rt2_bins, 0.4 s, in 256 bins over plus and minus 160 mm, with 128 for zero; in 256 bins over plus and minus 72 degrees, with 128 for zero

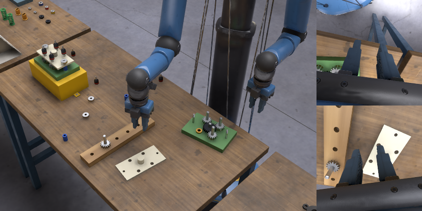R 514 -225 123, -1 1 -100, 5 100 1, 28. L 252 170 107, 0 0 -100, 43 90 0, 30. Base. Camera 1497 181 1215, -69 -24 -68, -32 95 0

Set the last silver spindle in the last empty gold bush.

0 158 63 127 128 128 131 178 128 128 128 128 128 128 173 128 128 128
